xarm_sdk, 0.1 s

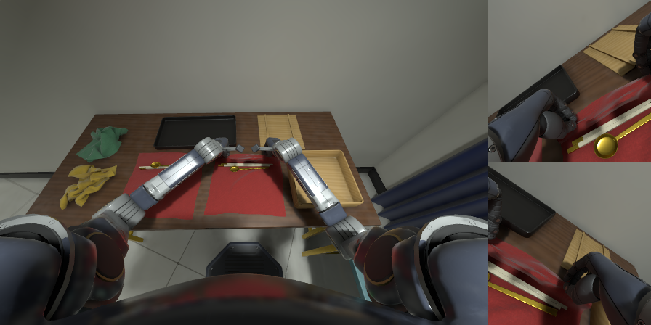R 547 -108 49, 5 10 -99, 100 0 5, 0, tips 15 44 122, 21 57 125, 4 54 124, -12 52 121, -27 54 109. L 546 83 48, 5 -10 -99, -100 0 -5, 0, tips 15 -43 124, 21 -53 126, 4 -51 126, -12 -51 122, -28 -53 109. Base. Head 0 57. Camera 104 0 674, 54 0 -84, 0 -100 0
right.set_servo_cartesian([547.1, -107.8, 48.5, 177.1, -5.7, 90.2])
right.set_gripper_position(0)
right.move_thumb(15.5, 44.3, 121.9)
right.move_index(21.3, 56.5, 124.9)
right.move_middle(4.5, 54.4, 124.0)
right.move_ring(-12.4, 52.2, 121.4)
right.move_little(-27.1, 53.7, 109.3)
left.set_servo_cartesian([546.4, 83.4, 47.8, -177.2, -5.6, -90.5])
left.set_gripper_position(0)
left.move_thumb(14.6, -42.7, 124.5)
left.move_index(20.8, -53.5, 126.2)
left.move_middle(4.2, -51.5, 125.7)
left.move_ring(-12.4, -50.8, 121.6)
left.move_little(-27.6, -52.6, 109.3)
base.move(0.0, 0.0, 0.0)
head.move(0.1, 57.2)

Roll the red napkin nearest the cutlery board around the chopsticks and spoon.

right.set_servo_cartesian([547.2, -107.6, 48.3, 177.1, -5.7, 90.3])
right.move_thumb(16.8, 53.7, 117.9)
right.move_index(20.6, 48.5, 121.8)
right.move_middle(4.6, 52.7, 123.3)
right.move_ring(-12.4, 52.1, 121.4)
right.move_little(-27.0, 53.6, 109.3)
left.set_servo_cartesian([546.4, 83.8, 47.2, -177.3, -5.6, -90.5])
left.move_thumb(15.6, -47.9, 122.2)
left.move_index(20.6, -50.1, 124.8)
left.move_middle(4.3, -51.1, 124.6)
left.move_ring(-12.6, -51.2, 121.7)
left.move_little(-27.5, -53.1, 109.1)
base.move(-0.1, -0.2, 0.0)
